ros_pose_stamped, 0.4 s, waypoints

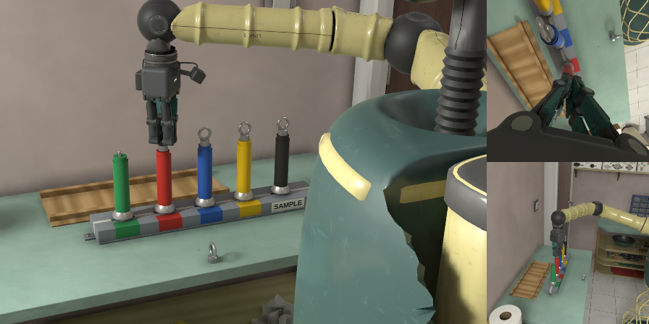R 774 118 203, 0 0 -100, -80 59 0, 5. Base. Camera -543 507 709, 85 -37 -38, -39 -92 2
pose: {position: {x: 0.7743, y: 0.1176, z: 0.2030}, orientation: {x: 0.451, y: -0.893, z: -0.002, w: 0.001}}
gripper: {position: 0.0053}
base: {forward: 0.0000, left: 0.0000, turn_left: 0.000}

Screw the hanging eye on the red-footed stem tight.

pose: {position: {x: 0.7745, y: 0.1174, z: 0.2038}, orientation: {x: 0.197, y: -0.980, z: 0.000, w: 0.001}}
gripper: {position: 0.0000}
base: {forward: 0.0000, left: 0.0000, turn_left: -0.001}
